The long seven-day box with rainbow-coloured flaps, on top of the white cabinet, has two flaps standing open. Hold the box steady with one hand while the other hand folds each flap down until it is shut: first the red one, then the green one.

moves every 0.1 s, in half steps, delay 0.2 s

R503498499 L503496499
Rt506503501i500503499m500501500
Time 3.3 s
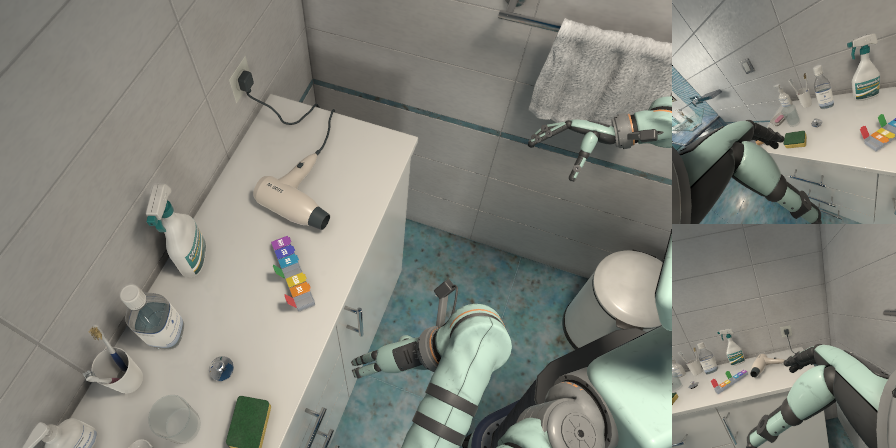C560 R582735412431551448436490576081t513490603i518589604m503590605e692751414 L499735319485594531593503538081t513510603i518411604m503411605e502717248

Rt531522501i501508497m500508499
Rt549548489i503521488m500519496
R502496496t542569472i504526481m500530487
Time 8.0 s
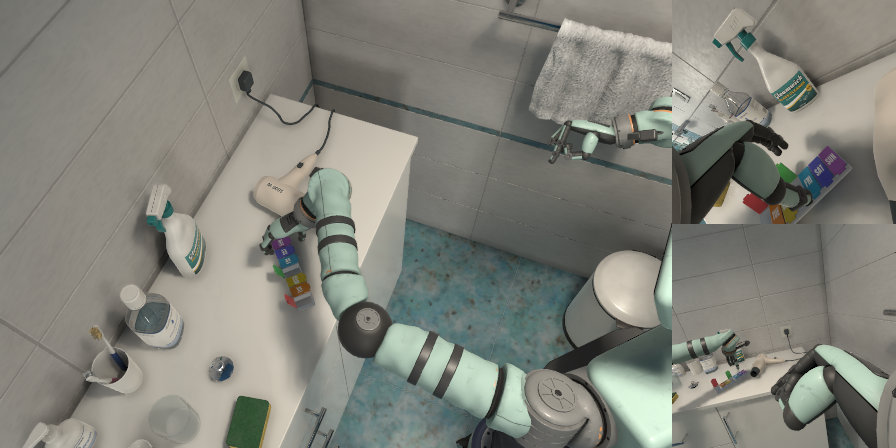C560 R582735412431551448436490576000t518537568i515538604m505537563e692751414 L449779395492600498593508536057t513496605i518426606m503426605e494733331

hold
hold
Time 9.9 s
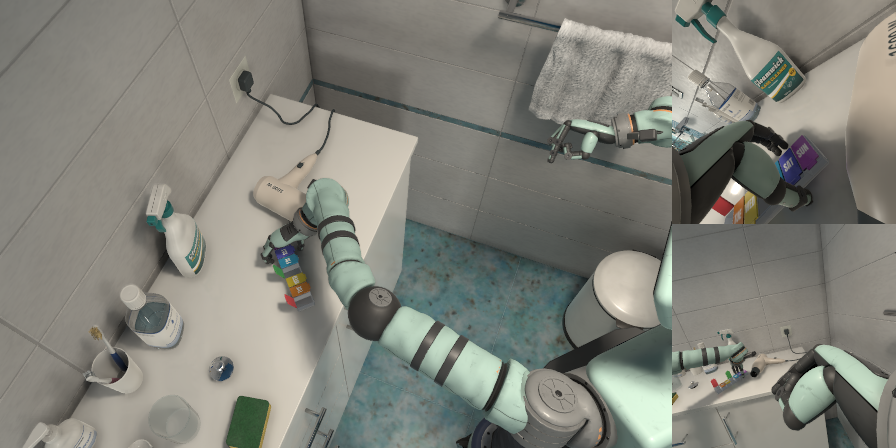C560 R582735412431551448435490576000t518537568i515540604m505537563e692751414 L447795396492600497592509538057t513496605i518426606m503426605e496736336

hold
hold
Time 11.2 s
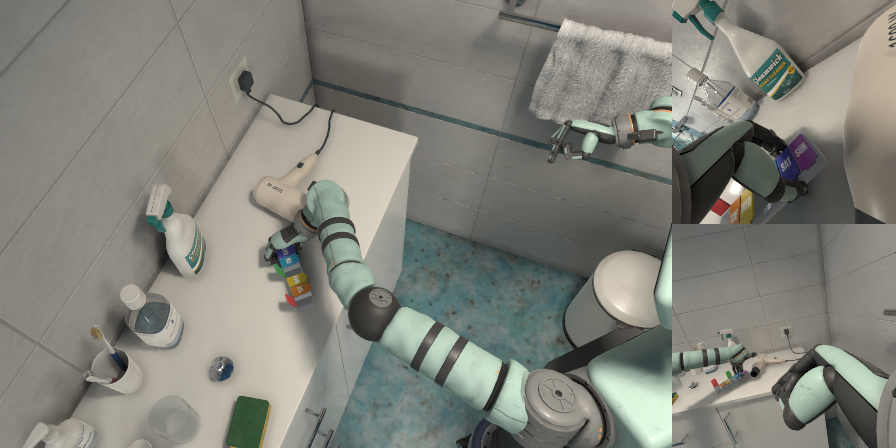C560 R582735412431551448435490576000t518537568i515540604m505537563e692751414 L447795395492600497592509538035t513486604i517439605m503438604e496737336

R470508483507508495500 L522470495500470500500
R463510480509510491500 L535462493498462499500
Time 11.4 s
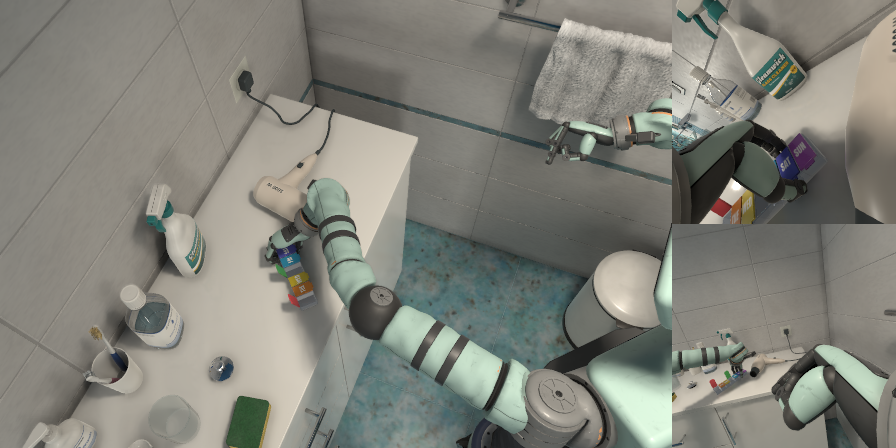C560 R579736411431553450436490576000t518537568i515540604m505537563e690750415 L448793395492600496589508544034t513486604i517439605m503438605e497735338

R455510473510510489500 L545466491499454497500
R452510472512512490500 L554470491499450497500
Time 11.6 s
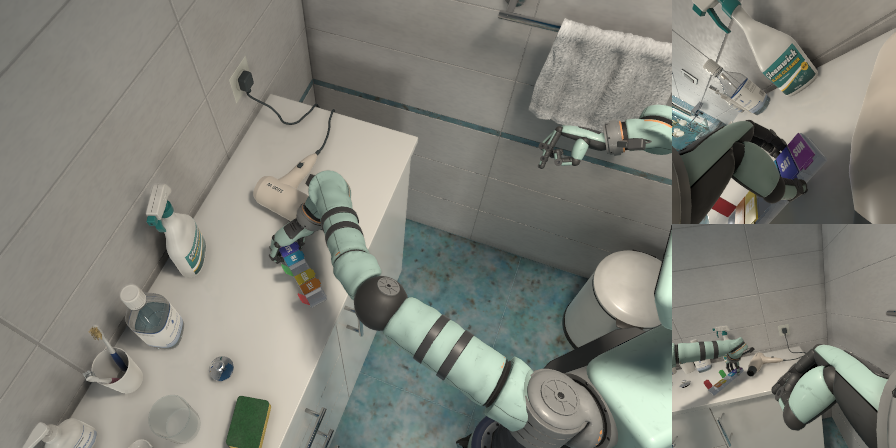C560 R575738409431557454439489578000t518537568i515540604m505537563e686748416 L451790395493600495582508556034t513485604i518439605m503438606e500732341

R449508473512514490500 L559476489499448497500
R449506473512514488500 L562480488499448497500t502471491i499520494m501512496
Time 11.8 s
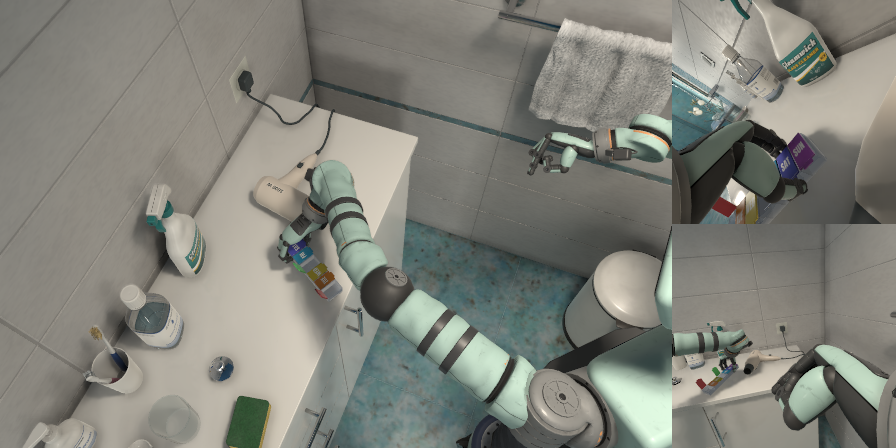C560 R571739407432560458441489580000t518537568i515540604m505537563e683747417 L455787394495600495573508567034t513485604i518439605m503438606e501732342

R450510471512512488500 L563486486497448496500
R450512471510512489500 L563490486497448496500e534498535
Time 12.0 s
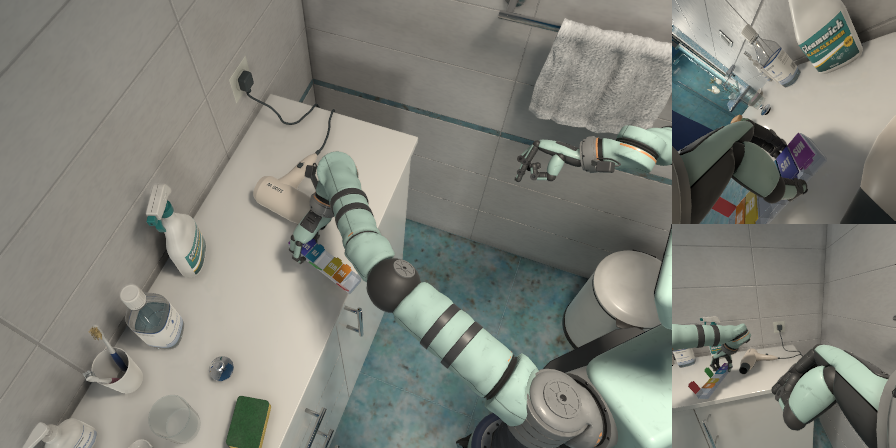C560 R563740404433566466446487583000t518537568i515540604m505537563e672742419 L463785393497600494555507583034t513485604i518439605m503438606e506730347

R451514473510512489500 L564490487499448497500
R452518474512512490500 L563490486499448497500
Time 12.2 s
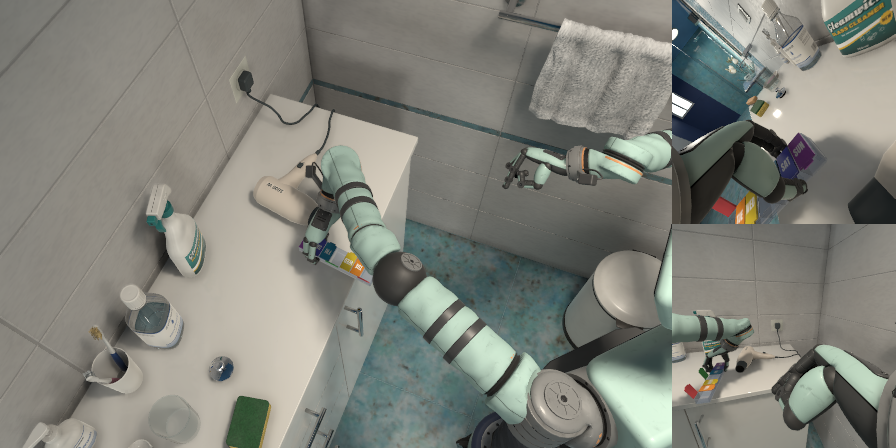C560 R558742401434570472449486585000t518537568i515540604m505537563e665738419 L470784392500600492538507592034t513485604i518439605m504438606e508729350

R454524475512512490500 L563494485497448496500
R459530475509510491500 L563496485497448496500
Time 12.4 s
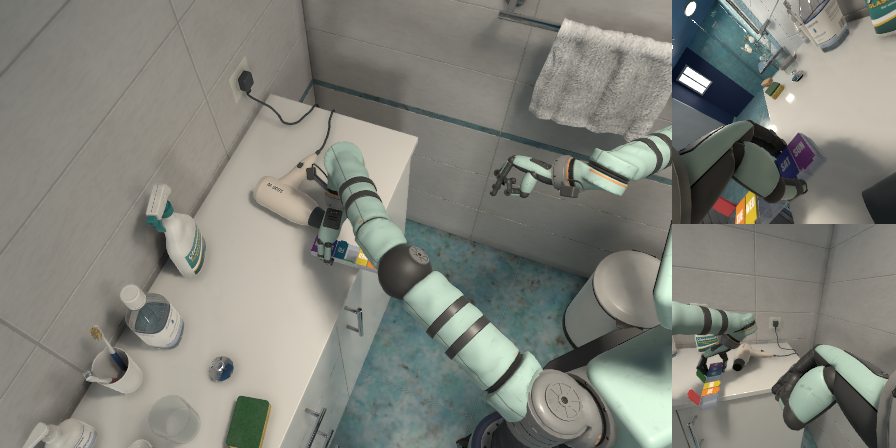C560 R552745399436574478452485586000t518537568i515540604m505537563e657735418 L476783391501600493519507598034t513485604i518439605m504438606e510728351

R462534477509508491500e447470485 L563498485499446497500e499494497
R465536480508508493500e452456481 L565498485500446496500e490492488
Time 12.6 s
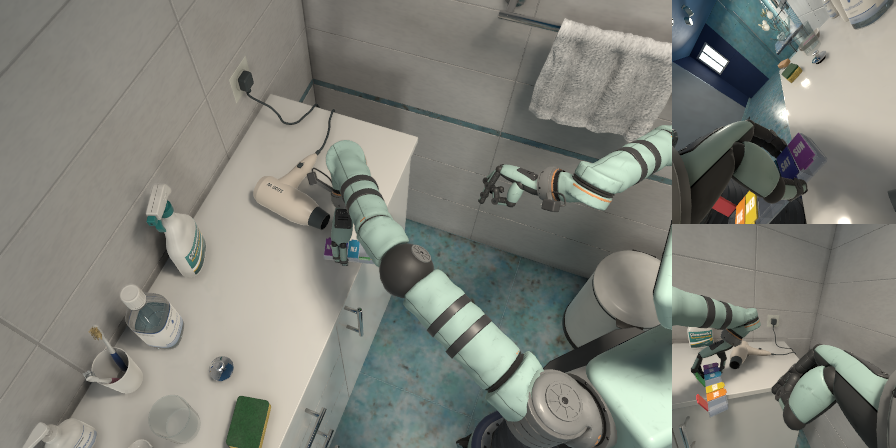C560 R547749396438577483455484588000t518537568i515540604m505537563e650733417 L483783390504600492499508600034t513485604i518439605m504438606e510727351

R470536483508508493500e456464481 L563496485500450496500e482494482
R476534486507508495500e460476482 L557496484499454497500e478498476
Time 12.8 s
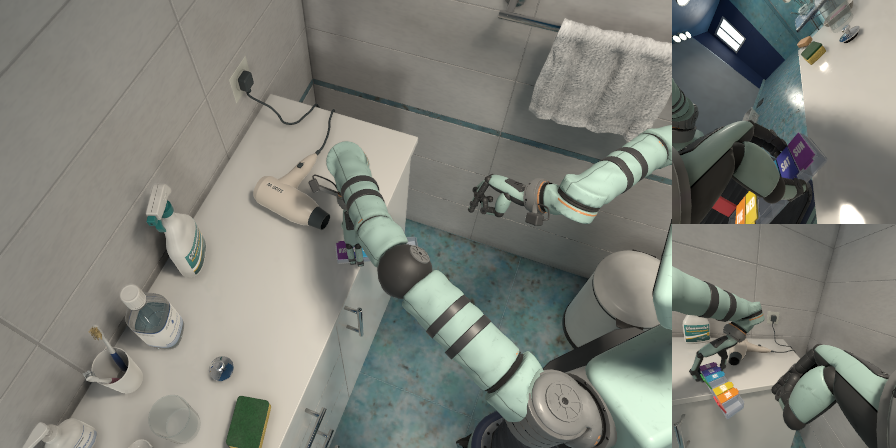C560 R543753394440579487457482589000t518537568i515540604m505537563e644728415 L489783389506600494479507598034t513485604i518439605m504438606e508725349

R481526488504506496500e468484484 L549496486499460497500e478504478
R489518490e478490489 L540494491500468496500
